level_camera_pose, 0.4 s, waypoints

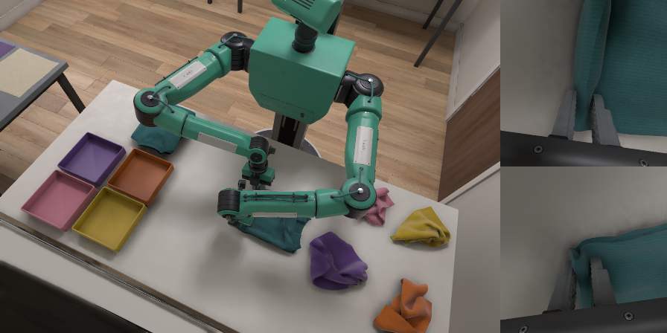R 75 1030 485, 7 95 -29, 91 -18 -36, 17. L 22 1029 367, 24 97 8, 89 -18 -43, 17. Base. Camera 1049, 3 86 50, 100 -4 0
R519757371507595471591482464017 L505757342524597508589482457017 B500500500

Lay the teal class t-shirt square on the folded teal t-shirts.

R519758371507595471591482463011 L506758342524597508589482457013
